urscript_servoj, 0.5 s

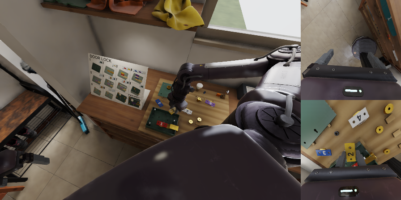R joints 85 79 -112 119 -67 -14 34, 339 -337 89, 0 0 -100, -100 -7 0, 31. L joints -11 120 10 136 -67 18 146, 333 310 264, 0 0 -100, 0 -100 0, 110. Torso joints 798. Base. Head -30 56. Camera 116 -37 698, 49 -28 -83, -50 -86 0
servoj([1.4892, 1.3803, -1.9558, 2.0841, -1.1668, -0.2381, 0.5892]) # right
rq_move(183) # right
servoj([-0.1865, 2.0903, 0.1819, 2.3797, -1.1663, 0.3224, 2.5438]) # left
rq_move(0) # left
set_torso([0.798])
set_base([0.000, 0.000, 0.0000])
set_head([-0.5269, 0.9687])

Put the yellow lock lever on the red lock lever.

servoj([1.4178, 1.2019, -1.9124, 2.1994, -1.1978, -0.3205, 1.6138]) # right
rq_move(209) # right
servoj([-0.1858, 2.0903, 0.1819, 2.3789, -1.1667, 0.3235, 2.5428]) # left
set_base([0.000, 0.000, 0.0002])
set_head([-0.5252, 0.9689])
